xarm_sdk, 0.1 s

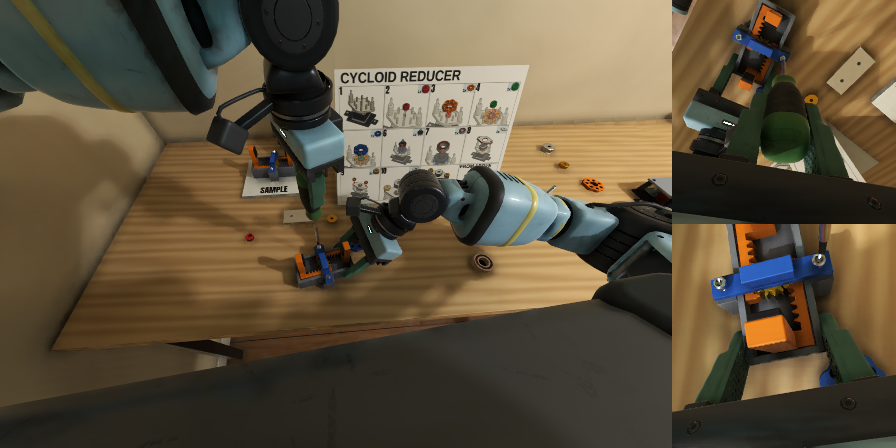R 404 -63 22, -9 61 -79, 99 14 0, 56. L 436 -12 212, -1 0 -100, 94 35 -1, 29. Base. Camera 196 -11 466, 56 -9 -82, -16 -99 0
right.set_servo_cartesian([403.8, -63.4, 22.3, -179.8, -37.9, 97.7])
right.set_gripper_position(431)
left.set_servo_cartesian([435.9, -12.0, 212.1, -179.5, -0.3, 110.6])
left.set_gripper_position(223)
base.move(0.0, 0.0, 0.0)

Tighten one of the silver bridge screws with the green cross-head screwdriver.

right.set_servo_cartesian([403.8, -63.5, 22.4, -179.9, -37.9, 97.7])
right.set_gripper_position(354)
left.set_servo_cartesian([434.5, -11.6, 212.5, -180.0, -0.7, 139.5])
left.set_gripper_position(0)
base.move(0.1, -0.1, 0.0)
